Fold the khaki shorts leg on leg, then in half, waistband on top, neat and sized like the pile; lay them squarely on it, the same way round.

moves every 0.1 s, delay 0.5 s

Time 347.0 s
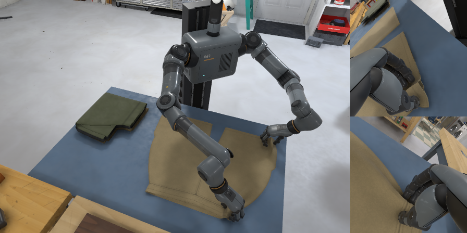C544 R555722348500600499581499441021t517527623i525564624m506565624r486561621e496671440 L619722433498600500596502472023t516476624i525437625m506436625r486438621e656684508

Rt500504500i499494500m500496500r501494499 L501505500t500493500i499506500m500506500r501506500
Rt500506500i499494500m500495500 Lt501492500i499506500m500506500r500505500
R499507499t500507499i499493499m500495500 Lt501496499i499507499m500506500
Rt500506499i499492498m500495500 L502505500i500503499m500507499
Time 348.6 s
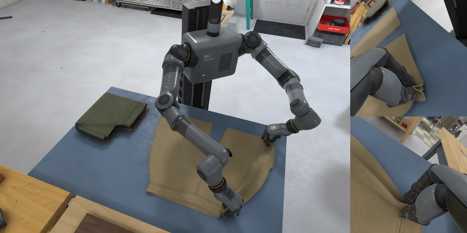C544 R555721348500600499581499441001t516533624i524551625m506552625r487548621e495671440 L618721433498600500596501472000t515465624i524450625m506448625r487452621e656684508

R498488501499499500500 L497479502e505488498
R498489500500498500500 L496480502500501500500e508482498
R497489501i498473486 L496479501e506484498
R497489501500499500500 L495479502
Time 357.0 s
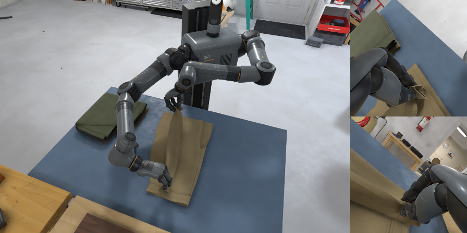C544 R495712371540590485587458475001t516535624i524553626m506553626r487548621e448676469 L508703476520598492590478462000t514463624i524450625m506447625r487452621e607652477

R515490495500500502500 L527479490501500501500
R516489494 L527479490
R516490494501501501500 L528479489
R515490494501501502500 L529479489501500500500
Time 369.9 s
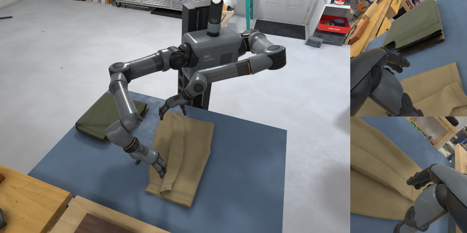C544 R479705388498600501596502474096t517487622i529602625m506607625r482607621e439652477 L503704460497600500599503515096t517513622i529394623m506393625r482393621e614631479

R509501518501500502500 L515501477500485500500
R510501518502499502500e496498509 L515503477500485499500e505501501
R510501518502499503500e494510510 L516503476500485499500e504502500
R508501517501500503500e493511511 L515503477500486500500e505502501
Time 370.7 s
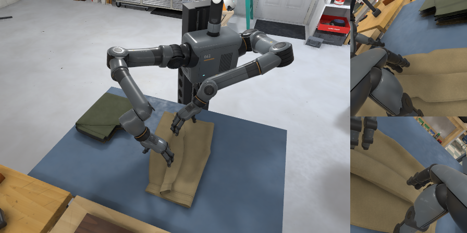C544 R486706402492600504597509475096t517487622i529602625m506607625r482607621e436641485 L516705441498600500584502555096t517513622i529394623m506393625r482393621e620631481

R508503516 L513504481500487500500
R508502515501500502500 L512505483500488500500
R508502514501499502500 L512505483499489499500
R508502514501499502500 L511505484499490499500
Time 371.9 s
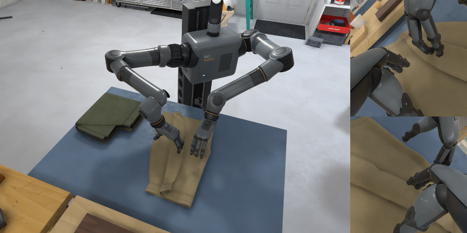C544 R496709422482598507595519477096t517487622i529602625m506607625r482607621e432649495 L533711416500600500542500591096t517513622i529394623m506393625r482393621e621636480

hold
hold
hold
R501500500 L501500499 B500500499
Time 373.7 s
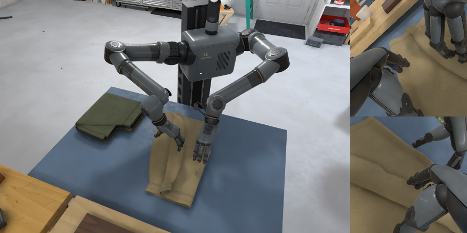C544 R495709424480598508595521476096t517487622i529603625m506607625r482607621e434634495 L533712413500600500538500593096t517513622i529394623m506393625r482393621e617638482

R514500485500498500500 L516500489499498500500 B489500489
R514500486500498499500 L515500489499497500500e504498501 B489500489
R514499486500497499500 L514500489500497500500 B490500489
R513499487 L514499489500498500500 B490500489
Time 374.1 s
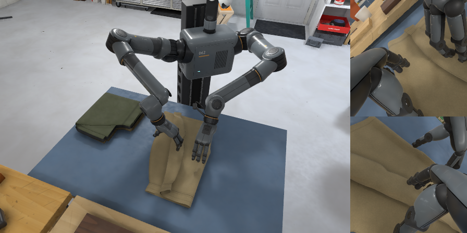C544 R494709425480598508595521476096t517487622i529603625m506607625r482607621e441621494 L532712413500600500538500592096t517513622i529394623m506393625r482393621e615638484

R513500487500498500500 L515500490500498500500 B490500489
R513500488499498500500 L514500491500498500500 B490500490
R513499489499498500500 L513500491500498500500 B491500491
R512499489500498500500 L513500492500498500500 B492500491
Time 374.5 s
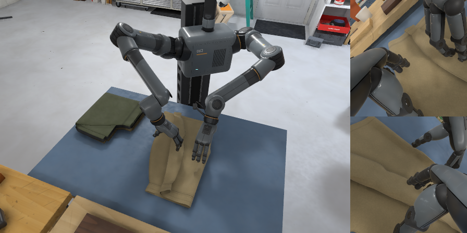C544 R494709425481598508595521476096t517487622i529603625m506607625r482607621e447616494 L532712413500600499538500593096t517513622i529394623m506393625r482393621e613638487

R510500490500498500500 L512500493500498500500 B493500492
R509501491 L510500493 B494500493
R508500493500499500500 L509500495500499500500 B495500493
R507499495500498500500 L507500496500498500500 B496500494
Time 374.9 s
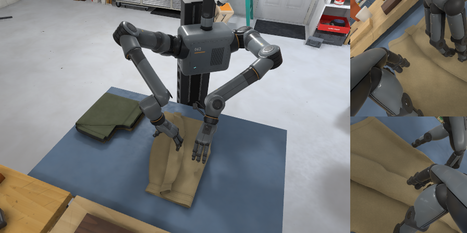C544 R495709425481598507595521476096t517487622i529603625m506607625r482607621e450616496 L532712414500600500538500593096t517513622i529394623m506393625r482393621e612639489

R505499496 L506500497 B497500495
R505500497 L505500498
R504500498 L505500499
R503500498500499500500 L504500500500499500500
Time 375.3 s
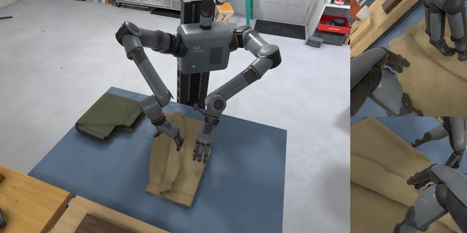C544 R496709425481598508595521477096t517487622i529603624m506607625r482607621e452616496 L533712413500600500538500593096t517513622i529394623m506393625r482393621e612639491

R502500499 L503500500
R501500500
hold
R501500500
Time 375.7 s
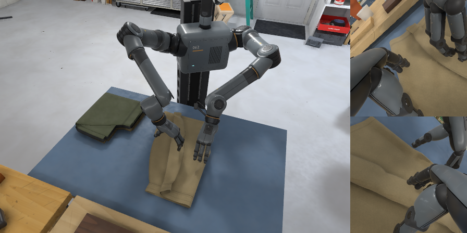C544 R496709424481598508595521477096t517487622i529603624m506607625r482607621e453617496 L534712413500600500537500593096t517513622i529394623m506393625r482393621e612639491

L501500500
R501500500
hold
hold
hold
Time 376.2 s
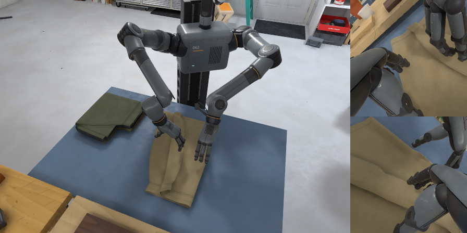C544 R497709424481598508595521478096t517487622i529603624m506607625r482607621e454617496 L535712413500600500536500593096t517513622i529394623m506393625r482393621e613639491

hold
hold
hold
hold
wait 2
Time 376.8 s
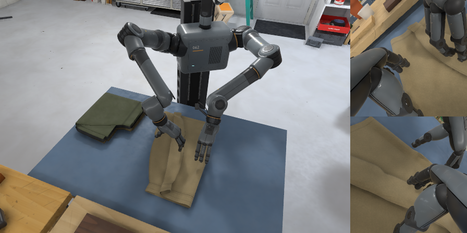C544 R497709424481598508595521478096t517487622i529604624m506607625r482607621e454617496 L535712413500600500536500593096t517513622i529394623m506393625r482393621e613639491

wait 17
R501504500 L500504500
R502508500e499505497 L500508500499500500500
R502510499e498507497 L500510500
R502509499e499507497 L500510501499500501500
R503509500 L500509501
R503508500 L501508500
R502505500 L500505500
hold
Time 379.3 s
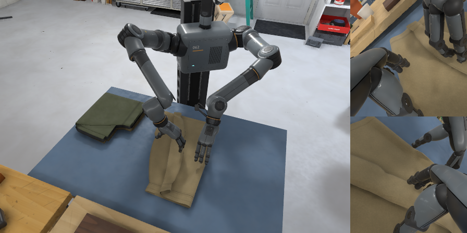C544 R498713424481598508595521478096t517487622i529604624m506607625r482607621e453619494 L535716413500600499536501593096t517513622i529394623m506393625r482393621e613641491

L500500500
hold
hold
hold
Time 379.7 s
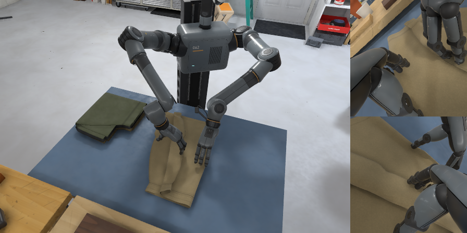C544 R499716424481598508595521478096t517487622i529604624m506607625r482607621e454620493 L535718413499600498537502593096t517513622i529394623m506393625r482393621e613643491

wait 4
L500502500
L500503500
L500504501
L500504501
L500504500
L500503500
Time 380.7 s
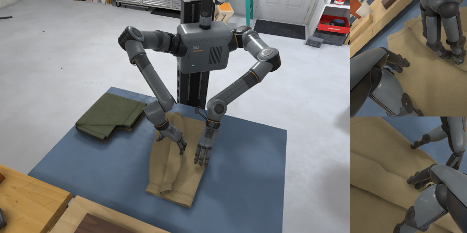C544 R499716424481598508595521478096t517487622i529604624m506607625r482607621e454620493 L535719413499600498536502593096t517513622i529394623m506393625r482393621e613643491

L500503500
L500504500
L500504500
L500504500
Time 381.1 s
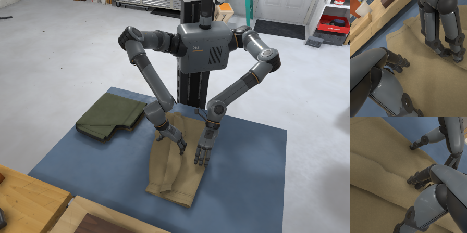C544 R499716424481598508595521478096t517487622i529604624m506607625r482607621e454620493 L535720413499600498537502593096t517513622i529394623m506393625r482393621e613645490

hold
hold
L501503500
hold
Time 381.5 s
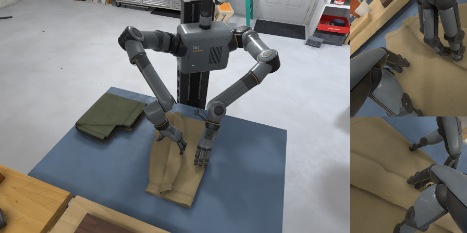C544 R499716424481598508595521478096t517487622i529604624m506607625r482607621e454620493 L535721413499600498537502593096t517513622i529394623m506393625r482393621e613645490

R500501500 L501504500
L500504500500499500500m500499500
R500502499 Lr500500499
R500502499
R500502499 L501504500
R500502500
Lt501499500
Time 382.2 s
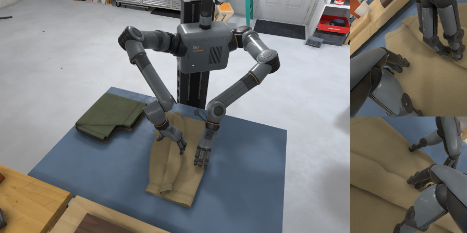C544 R499716424481598507595521478096t517487622i529604624m506607625r482607621e454620493 L535722413499600497536503593096t517513622i529394624m506393625r482393621e613646490

R500501500 Lr500500501
R499502499
Lt501498500m500499499
Lt502497500
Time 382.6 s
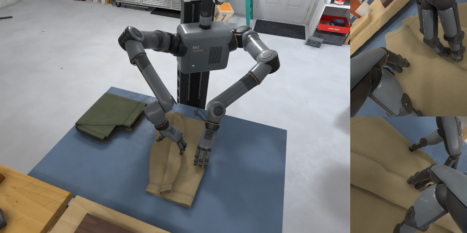C544 R499716424481598507595520478096t517487622i529604624m506607625r482607621e454621493 L535722413499600497536503593096t516513622i529394624m506393625r482393620e613646490

hold
Lt502496501
Lt501496502m500500501
hold
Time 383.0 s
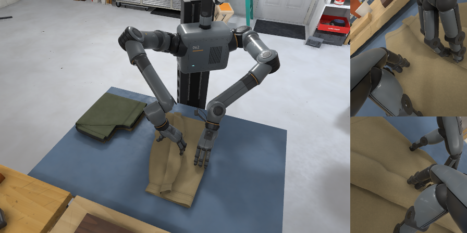C544 R499717424481598507595521478096t517487622i529604624m506607625r482607621e454621493 L535722413499600497536503593096t517513621i529394623m506393624r482393621e613646490

Lt501496501
Lt501497500
R500501500
hold
R500502499 Lm500501500
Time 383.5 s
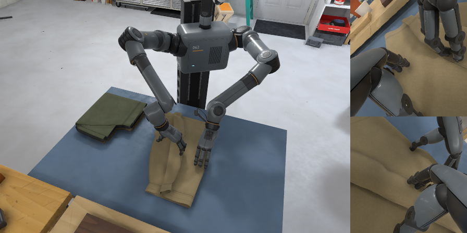C544 R499717424481598507595520478096t517487622i529604624m506607625r482607621e454621493 L535722413499600497536503593096t517511622i529394623m506392624r482393621e613646490

Lr500501500
Lm500501501
R497501500
R494501501
R492501501 Lm500501500
R491501501 Lt500498500
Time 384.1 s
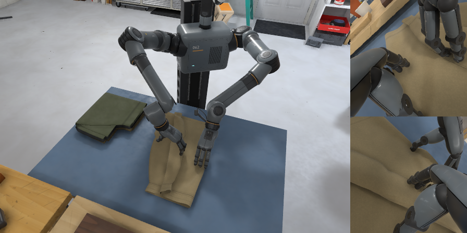C544 R499717424481598507595520478096t517487622i529604624m506607625r482607621e454621493 L535722413499600497536503593096t518510622i529394623m506392624r482393621e613646490

R491501501 Lm500501500r500499500
R491500500
R491500500 Lt500499501
R492500501
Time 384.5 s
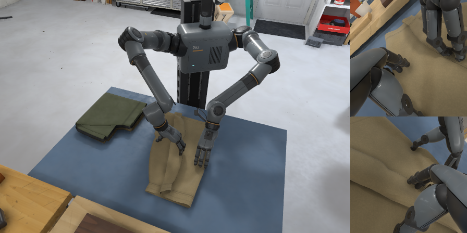C544 R497717424481598507595520478096t517487622i529604624m506608625r482607621e453621494 L535722413499600497536503593096t518510622i529394623m506392625r482394621e613646490

R492501501m500499500 Lm500502500
R491501501
R491501501 Lt500498500
R492501501
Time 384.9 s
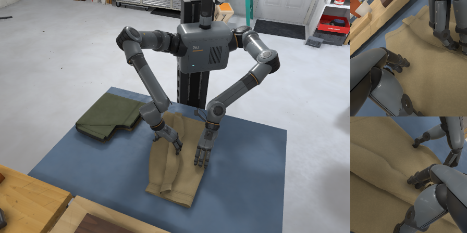C544 R493717425481598507595520478096t517487622i529604624m506608625r482607621e451621495 L535722413499600497536503593096t518510621i529394623m506393625r482393621e613646490

R492500501 Lm500501501r500501500
R492500501
R492500500
R491500500
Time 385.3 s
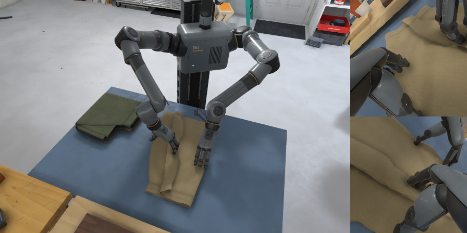C544 R489717425481598507595520478096t517487622i529604624m506607624r482607621e449622496 L535722413499600498536503593096t517509622i529394623m506393624r482393621e612646490

R494500500
R497501500
Ri500502499m500499500
hold
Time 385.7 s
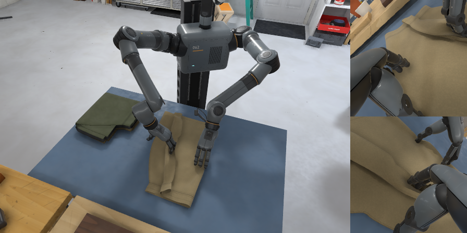C544 R486717426481598507595520478096t517487622i529605624m506607624r482607621e447622498 L535722413499600497536503593096t517509622i529394623m506393625r482393621e613646490

hold
Ri500503499
hold
Ri500504498 Lm500501500
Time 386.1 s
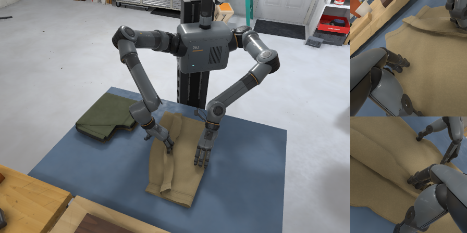C544 R484717426481598507595520478096t517487622i529604624m506607624r482607621e446622498 L535722413499600497536503593096t517509622i529394623m506393625r482393621e613646490

hold
hold
Lr500499500
hold
hold
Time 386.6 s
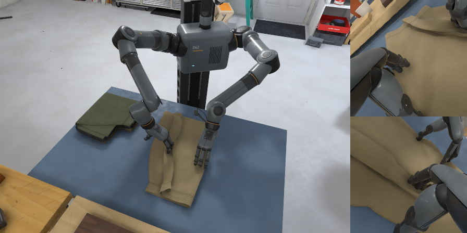C544 R484717426481598507595520478096t517487622i529607623m506607624r482607621e446622498 L535722413499600497536503593096t517509622i529394623m506393625r482393621e613646490

Ri500504498
hold
hold
Ri501505498m500500501 Lr500501500
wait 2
Ri500502499
Ri500499500
hold
Rm500500499
